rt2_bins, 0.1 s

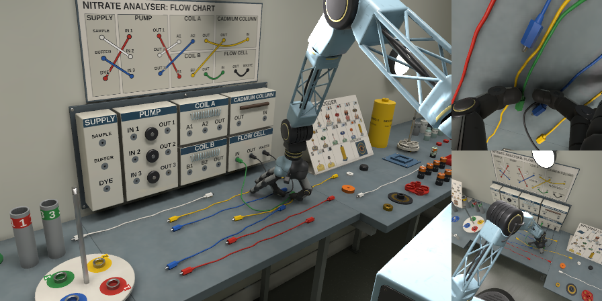R 714 -298 8, 12 -14 -98, 90 43 5, 16, tips 0 -20 158, 30 124 157, 0 19 160, -30 125 157. Base. Camera 13 701 652, 67 -65 -37, -68 -73 3

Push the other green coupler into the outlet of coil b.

0 129 128 127 128 128 128 228 128 128 128 128 128 128 128 128 128 128 128 128 128 128 128
